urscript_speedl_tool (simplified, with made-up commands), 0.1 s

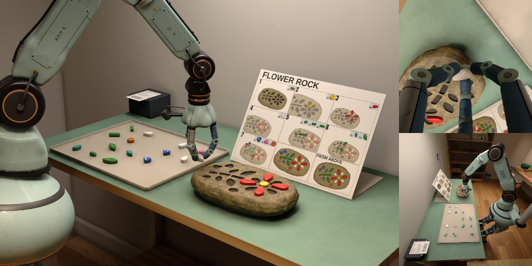R -5 652 1585, -1 100 0, 47 0 88, 18, tips 0 -17 147, 15 8 146, -15 9 147. Base. Camera 753, 0 35 94, 100 0 0

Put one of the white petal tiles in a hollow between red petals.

speedl(in_tool([-0.251, -0.004, 0.007, 0.02, 0.02, 0.15]), a=5)
rq_move(249)
set_thumb([0.000, 0.000, 0.000])
set_index([0.000, 0.000, 0.000])
set_middle([0.000, 0.000, 0.000])
set_base([0.000, 0.000, 0.00])
